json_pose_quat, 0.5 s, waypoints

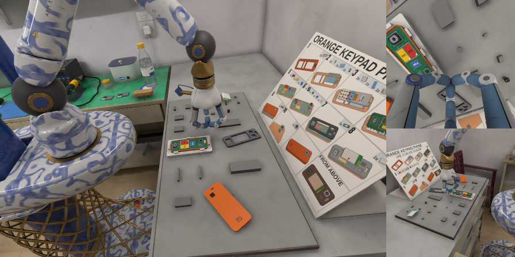R 477 -23 52, 0 1 -100, 93 37 0, 4, tips 0 -10 133, 9 5 133, -9 5 132. Base. Camera 373 -513 453, 8 77 -63, 97 -21 -12
{"arm": {"position": [0.477, -0.023, 0.052], "rotation": [0.000, -0.562, -0.827, -0.003], "gripper": 0.004, "thumb": [0.000, -0.010, 0.133], "index": [0.009, 0.005, 0.133], "middle": [-0.009, 0.005, 0.132]}, "base": [0.000, 0.000, 0.000]}

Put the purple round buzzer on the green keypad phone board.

{"arm": {"position": [0.438, -0.075, 0.035], "rotation": [0.001, -0.667, -0.745, 0.000], "gripper": 0.000, "thumb": [0.000, -0.008, 0.131], "index": [0.007, 0.004, 0.131], "middle": [-0.006, 0.003, 0.131]}}
